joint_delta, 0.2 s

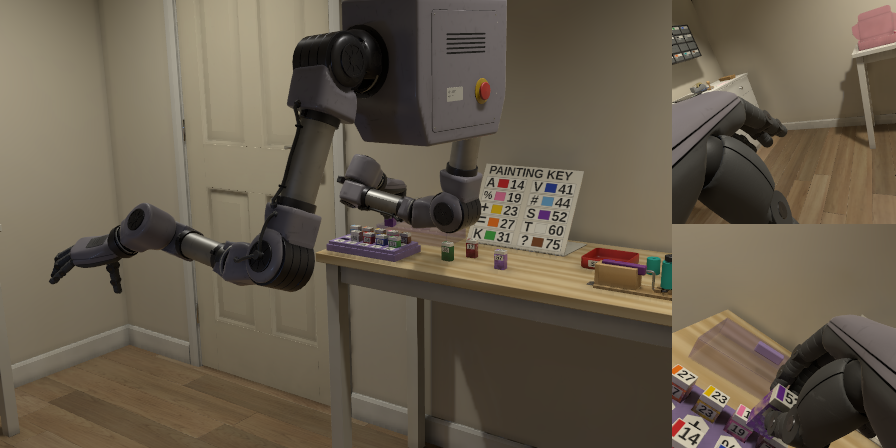R joints 5 2 92 -55 -84 83, 453 -434 120, 12 -35 -93, 12 -92 37, 14, tips 15 33 124, 22 62 125, 5 62 125, -12 42 56, -28 39 51. L joints -5 22 99 -11 -40 62, 532 435 123, 49 -8 -87, -72 -60 -35, 96, tips 15 12 123, 26 -105 124, 5 -106 125, -16 -106 122, -40 -102 103. Torso joints 681. Base. Camera -896 1216 572, 67 -71 -22, -73 -68 -3

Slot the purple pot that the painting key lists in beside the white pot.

R584475387463517541486t502516495i499492498m500493498r500500501l500500501 L501501500503500499500 B500500500
